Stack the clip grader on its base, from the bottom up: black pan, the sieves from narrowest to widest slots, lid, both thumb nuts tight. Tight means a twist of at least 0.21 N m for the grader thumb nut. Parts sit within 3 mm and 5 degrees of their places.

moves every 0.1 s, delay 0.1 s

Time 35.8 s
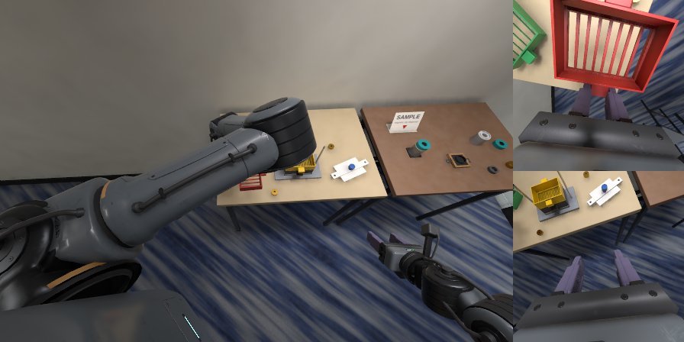C563 R590653277505581558600500492054e604577162 L477687343500600500509500400027e511564299 E546563

B484481435
B485482439
B487484449
B491488462
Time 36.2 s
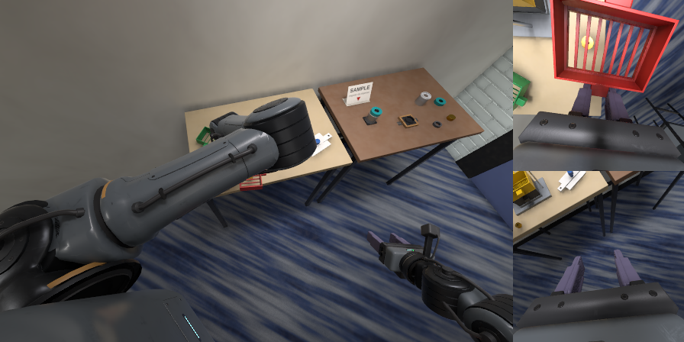C563 R593654273506581558600500490054e606577162 L482688341500600500507500400027e512564299 E546563

B495493478
B498497490
B499496487
B497490472
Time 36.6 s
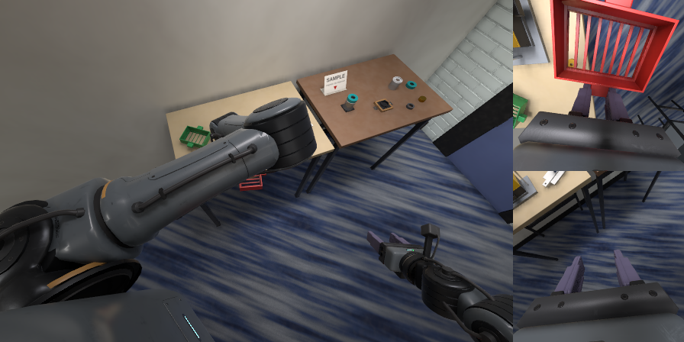C563 R590656275504581558600500493054e605580164 L476690340500600500510500401027e508567299 E546563

B495484456
B493479443
B492477436
B492477434
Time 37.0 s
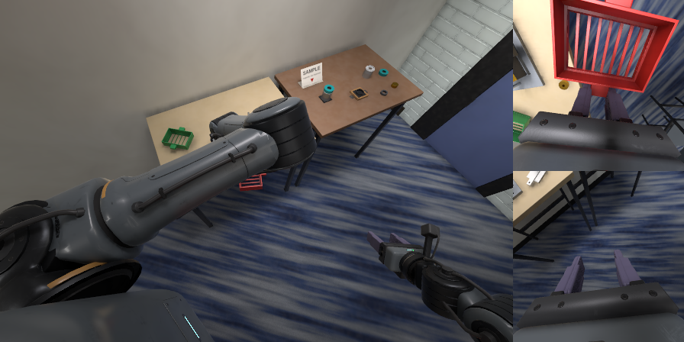C562 R594653272506581558599500490054e606576161 L482687341500600500507500400027e513564299 E546563

B492478437
B493480444
B495484456
B497490471
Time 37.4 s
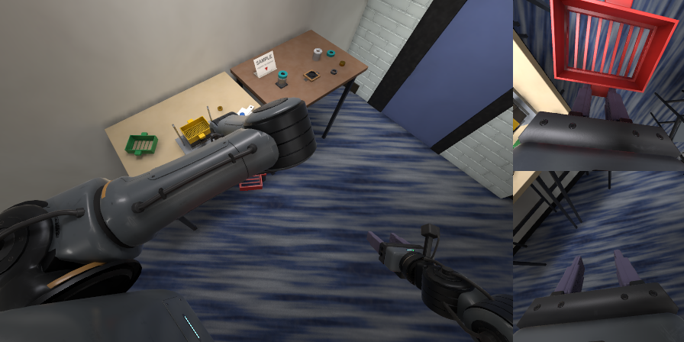C563 R594652272505581558600500491054e607576162 L481686339500600500508500400027e512563298 E546563

B499496488
hold
hold
hold
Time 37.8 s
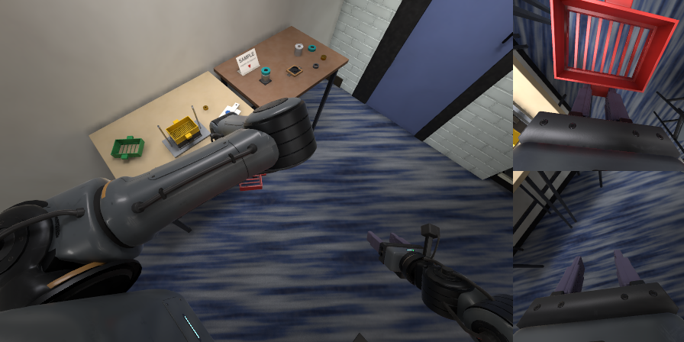C564 R592656269505581558600500492054e607580159 L479690335500600500509500400027e511567294 E546563

hold
hold
hold
L498493502500497500500
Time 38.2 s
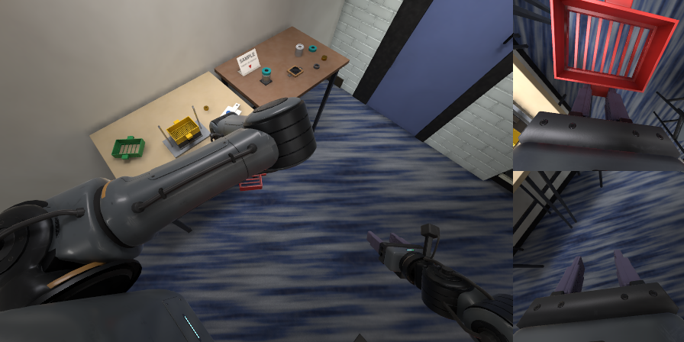C563 R592656269505581558600500492054e607580158 L479690335500600500509500400027e511567294 E546563

L495486504500494500500
L493485508500490500500
L490487510500485500500
L488489511500483500500
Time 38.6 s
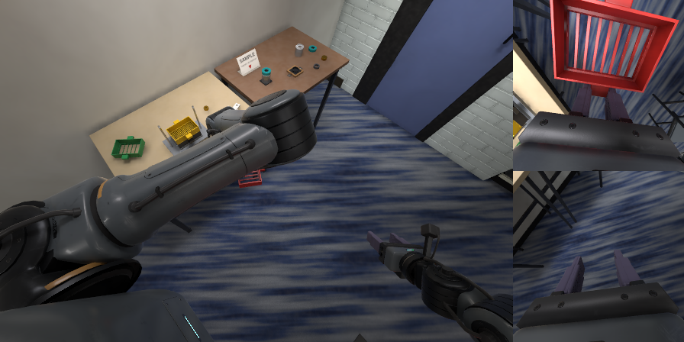C563 R592656269505581558600500492054e607579158 L477685337500600500518500402027e510563295 E546563

L487490512500482500500
L487491513500481500500
L486491514500482499500
L485492514500482499500e486489516
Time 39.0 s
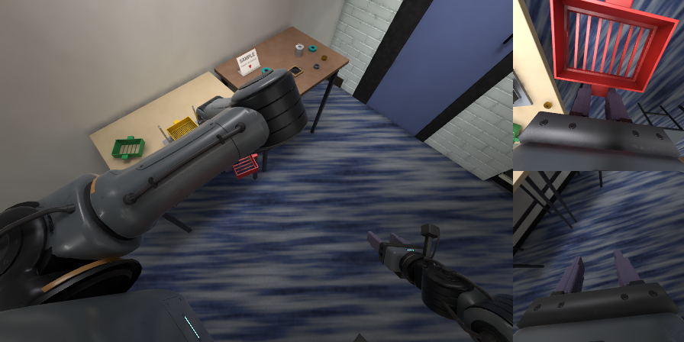C563 R592656269505581558600500492054e607580158 L472681342500600500545500411027e506559301 E546563

L485493513500481500500e486490515
L486494513500481500500e487493514
L485495513500482500500e487495514
L484496513500482500500e487495513
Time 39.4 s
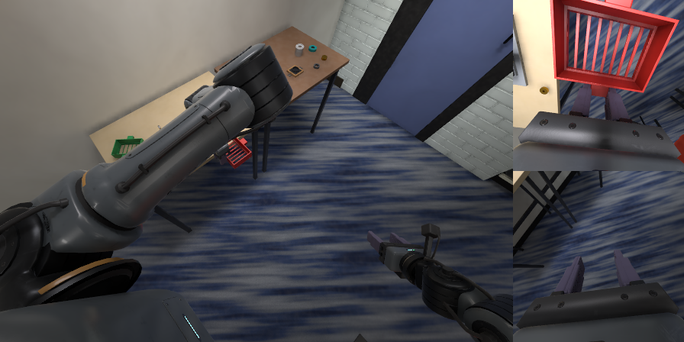C563 R592656269505581558600500492054e607579158 L465677348500600500569500427027e500555308 E546563

L484496513501482500500e485494513
L484497513501482500500
L484499513500482500500
L484501514500481500500
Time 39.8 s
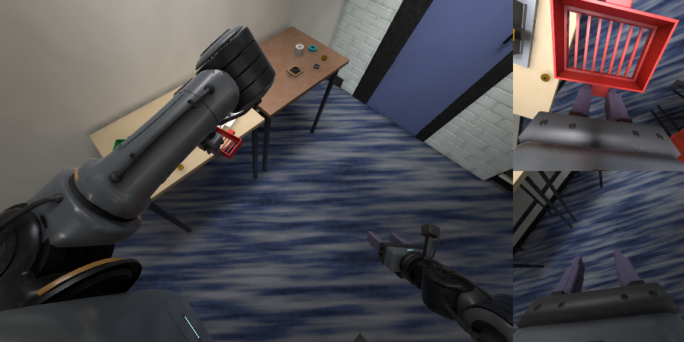C563 R592656269505581558600500492054e607579158 L459676353500600500584500446027e493554314 E546563

L484502514500481500500
L485502514500482500500
L486503514501482500500
L486504514501482500500
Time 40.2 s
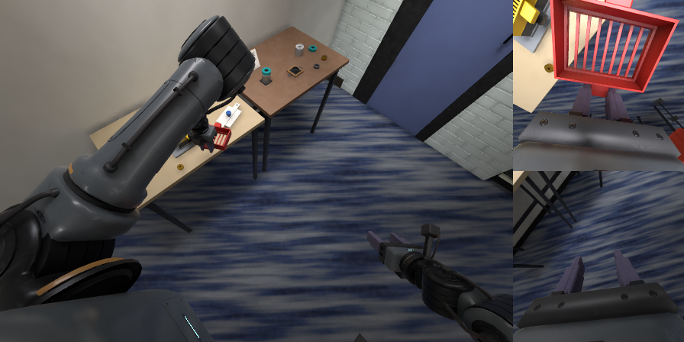C563 R592656269505581558600500492054e607579158 L452677359500600500596500473027e485554320 E546563

L485504514500482500500
L485503515500481500500
L486503515501481500500
L487503515501482500500e488509508
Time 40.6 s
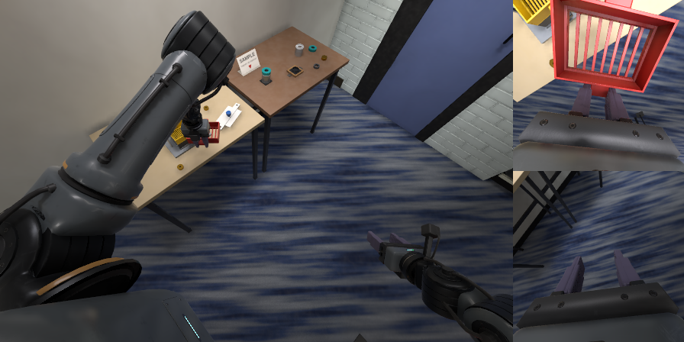C563 R592656269505581558600500492054e607579158 L445679366500600500600500505027e477555326 E546563

L486503515500482500500e488512508
L486504515500482500500e489512507
L486504515501481500500e487510507
L486504515501482500500
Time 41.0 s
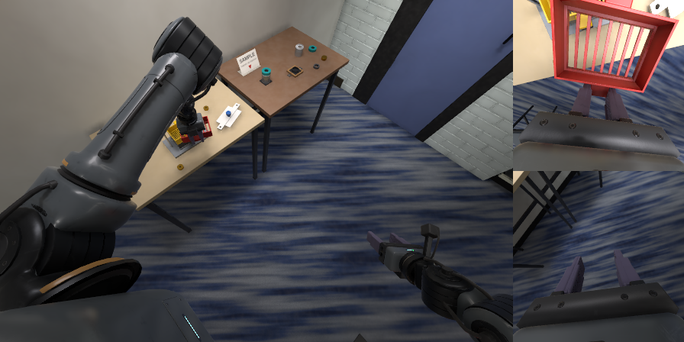C563 R592656269505581558600500492054e607580158 L439681373500600500594500533027e472560329 E546563

L486504515500482500500
L486503516500482500500e483510507
L485504517501483500500e484513506
L482507521501489500500e477516507
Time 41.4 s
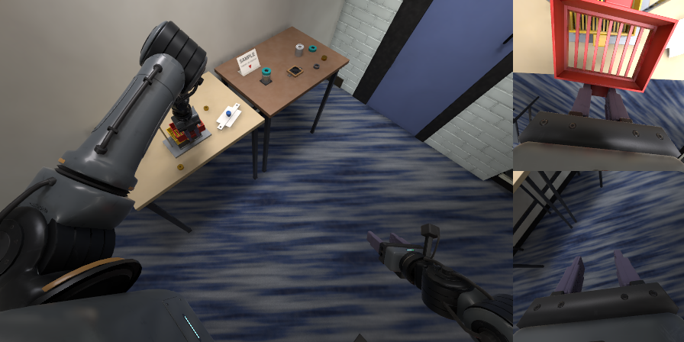C563 R592656269505581558600500492054e607579158 L433682379500600500583500555027e464563333 E546563

L477508526e474524508
L479507523e476524507
L486507515e482518503
L494505507e492510501
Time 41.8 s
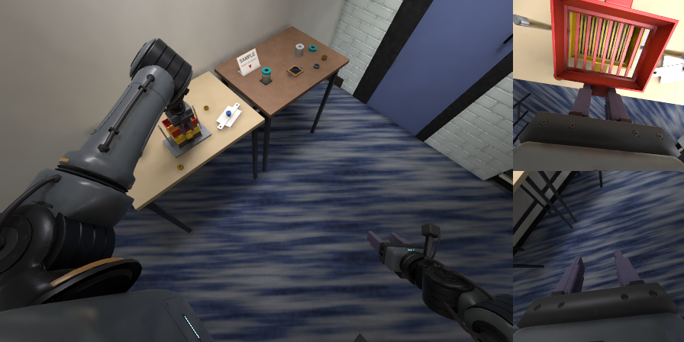C563 R592656269505581558600500492054e607579158 L424685390500600500575500566027e453572336 E546563

hold
hold
hold
L500504501
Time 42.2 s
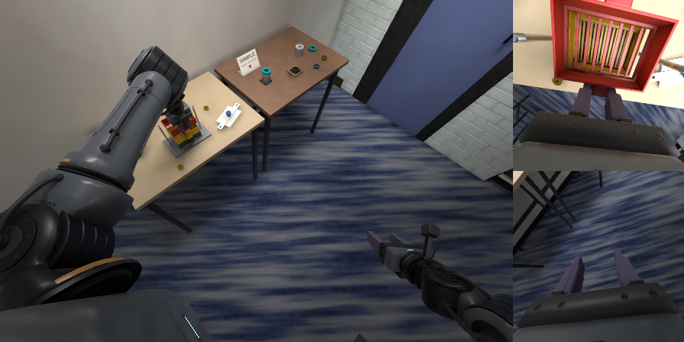C563 R592656269505581558600500492054e607579158 L422687392500600500575500566027e451574336 E546563

L500509500e499510500
L499509500e499512500
L499507500e500511500
L500506500e500510500
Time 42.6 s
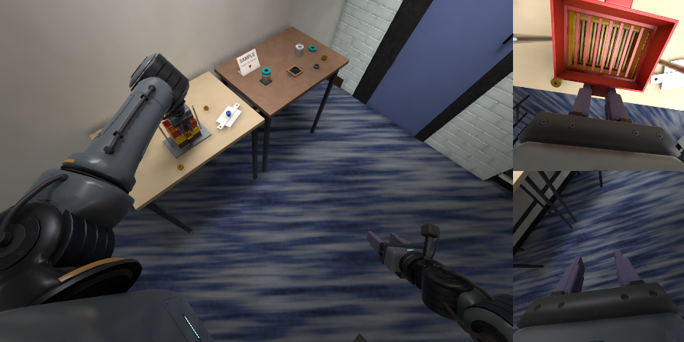C563 R592656269505581558600500492054e607580158 L422690392500600500575500566027e450578336 E546563

L500505500e501509500
L500504501e500508500
L500505500e500508500
L500504500
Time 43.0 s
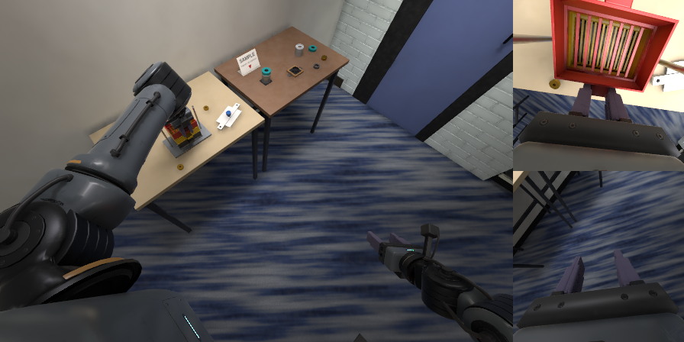C563 R592656269505581558600500492054e607580158 L422692392500600500575500566027e450582335 E546563

L500503500
L500501500
hold
hold
L500500500500500500527
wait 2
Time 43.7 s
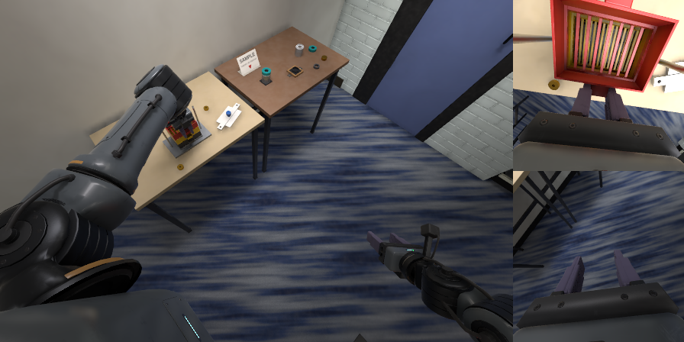C563 R592656269505581558600500492054e607580158 L422694392500600500575500566027e450583335 E546563

hold
hold
hold
hold
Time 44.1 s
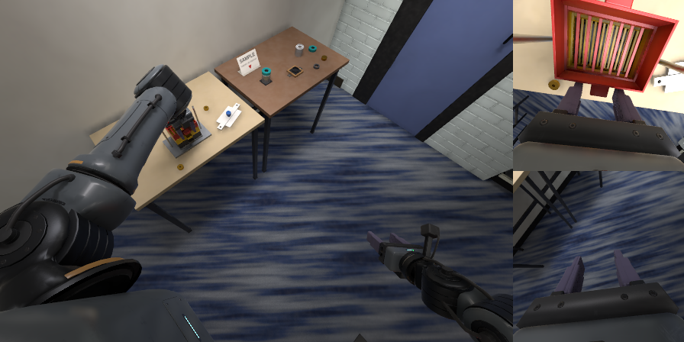C563 R592656269505581558600500492054e607580158 L422694392500600500575500566054e450583335 E546563

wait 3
L499489500501502500500
L497478498503503500500
L488473492506505500500
L477474484508508501500
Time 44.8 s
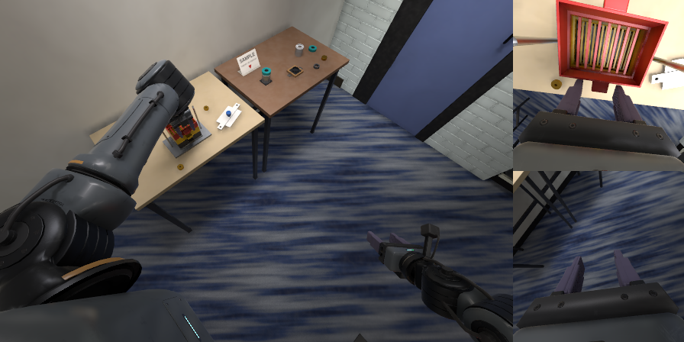C563 R592656269505581558600500492054e607580158 L421690392500600502577499564054e453580335 E546563

L466484479510510502500
L459495477511510502500
L455503477510510503500
L453507480510510504500
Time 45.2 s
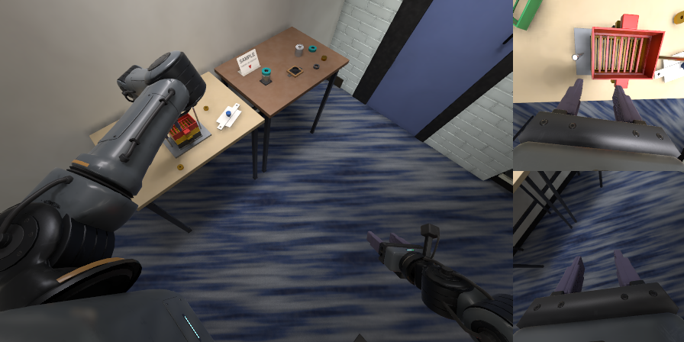C563 R592656269505581558600500492054e607580158 L408682383500598518585491552054e460575334 E546563

L453510483511510503500
L453512484511510503500
L452513486510509504500
L453514487510509505500
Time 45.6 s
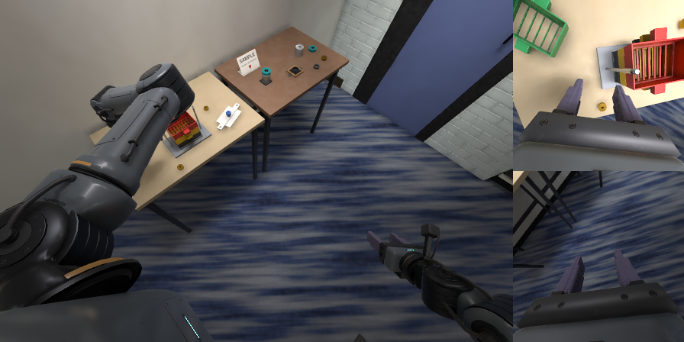C563 R592656269505581558600500492054e607580158 L387686375499594534593489536054e450583335 E546563

L453516488511509505500
L454518488511509506500
L454518489511509506500
L456518490511509506500
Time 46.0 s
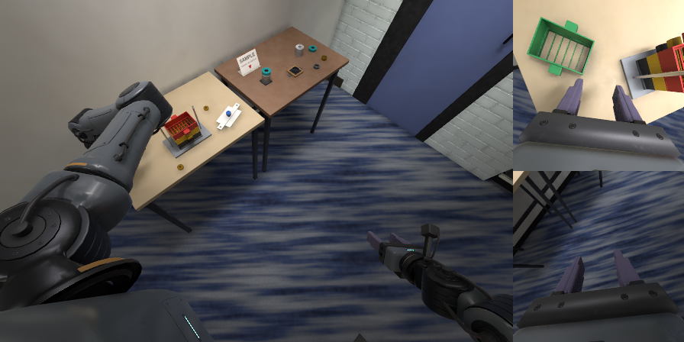C563 R592656269505581558600500492054e607580158 L366693370497587549597492521054e433594334 E546563

L459516491510508506500e467530483
L465515492508506505500e478533481
L476514495506504504500e486527483
L485511498504502502500e492518488
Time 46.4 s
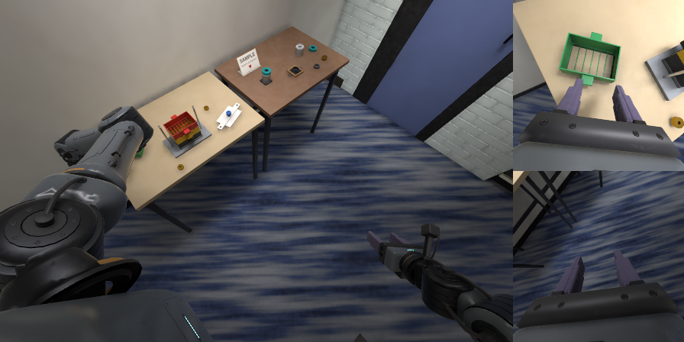C563 R592656269505581558600500492054e607579158 L348700366497579561600498508054e418607326 E546563

L493507500502501501500e497509494
Le501503498
hold
hold
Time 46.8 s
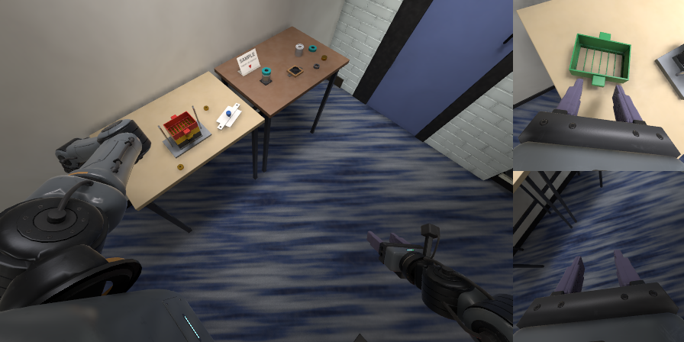C563 R592656269505581558600500492054e607579158 L343703365497576565600500505054e416612323 E546563

hold
hold
L500500499
hold
hold
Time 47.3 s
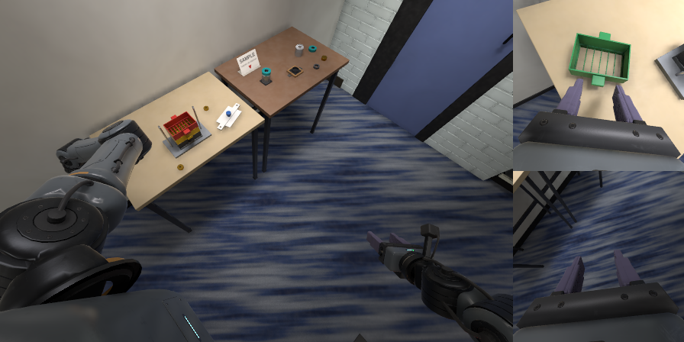C563 R592656269505581558600500492054e607580158 L343703365496576564600500506054e416612323 E546563

hold
L500509504e499505497
L499518508e497511493
L500522510e496514490
L499522510e496513489
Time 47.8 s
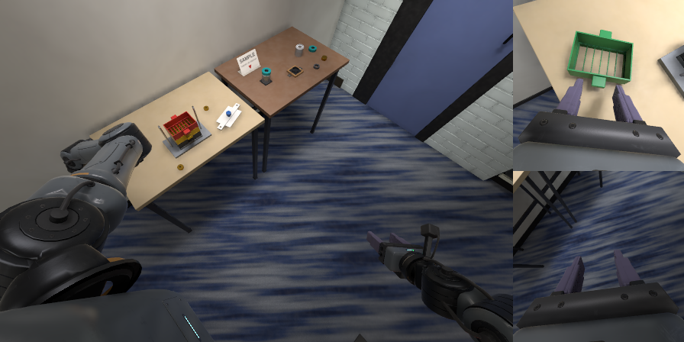C563 R592656269505581558600500492054e607580158 L343707367497576564600500505054e415614321 E546563

L499517508e497511491
L499510505e500509494
L500505503
hold
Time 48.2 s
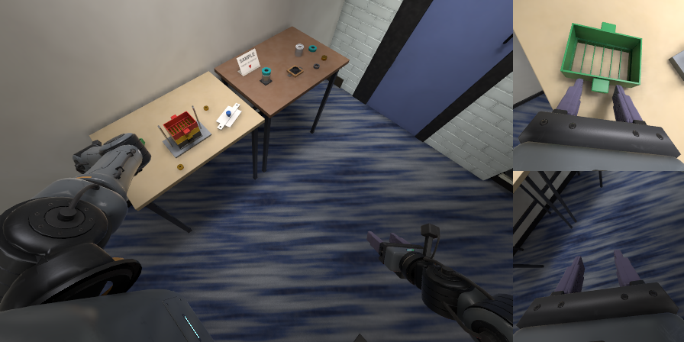C563 R592656269505581558600500492054e607580158 L343714371497576564600500505054e414619317 E546563

hold
L500499500500500500460
L500500500500500500460
L500500500500500500460
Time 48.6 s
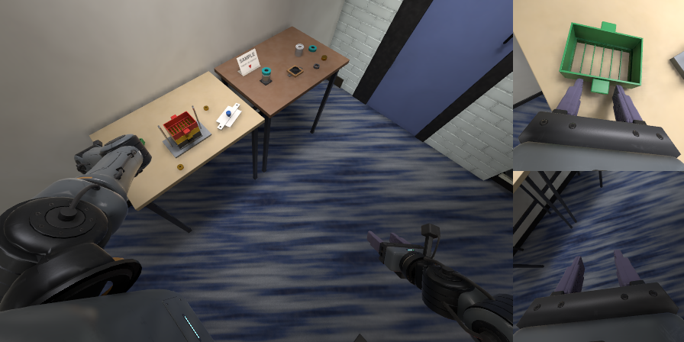C563 R592656269505581558600500492054e607579158 L343714371496576564600500505054e414620317 E546563

hold
L500500500500500500461
hold
hold
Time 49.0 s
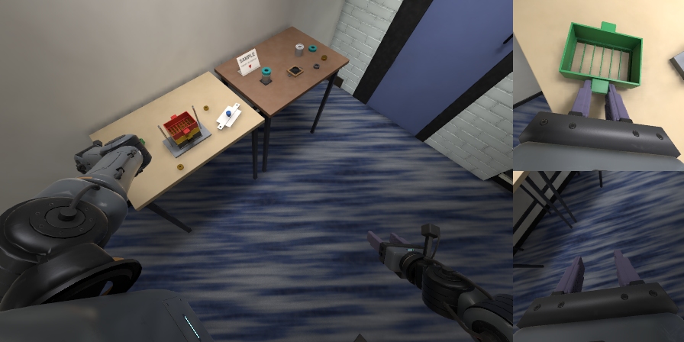C563 R592656269505581558600500492054e607579158 L343714371496576564600500505027e414620317 E546563

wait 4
L503490501500499500500e511499504
L507479504500498500500e523496509
L513471511500495500500e531489516
L519466515500493500500
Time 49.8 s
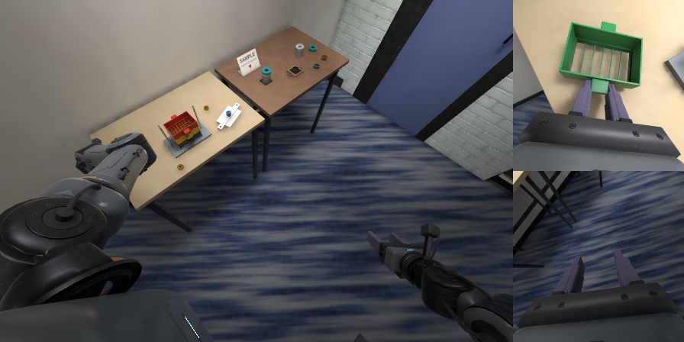C563 R592656269505581558600500492054e607579158 L344712371496577564600500507027e419619319 E546563

L524463518500492500500
L528465519500492500500
L530467520500492500500
L531469521500492500500
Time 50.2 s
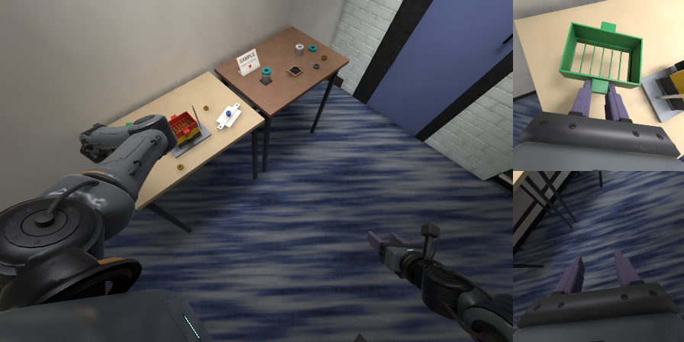C563 R592656269505581558600500492054e607579158 L355695378488577563598500519027e436609327 E546563

L533470522501492500500
L534472521501492500500
L536473519500492500500
L538474517500492500500
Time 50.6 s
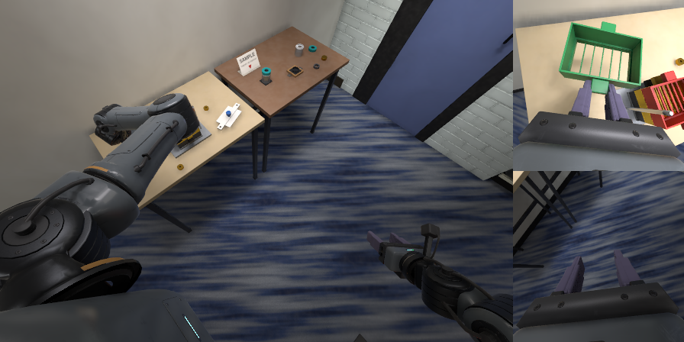C563 R592656269505581558600500492054e607579158 L369681387480577561595500531027e453596331 E546563

L540476515500491500500
L542478512500491500500
L544481508500492501500
L545484503500492501500
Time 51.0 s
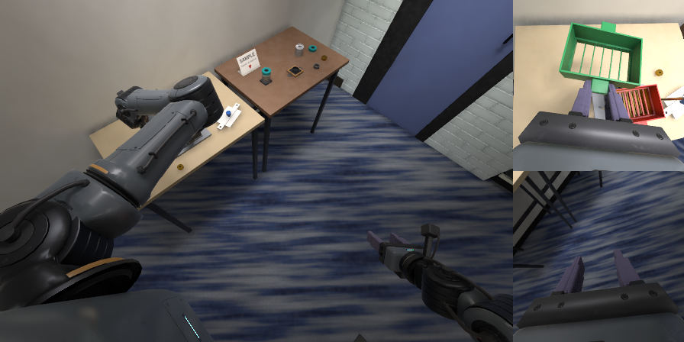C563 R592656269505581558600500492054e607579158 L387670394472577558590500544027e471584329 E546563

L547488498500492500500
L547493494500492500500
L547501491500491500500
L544509490500491500500
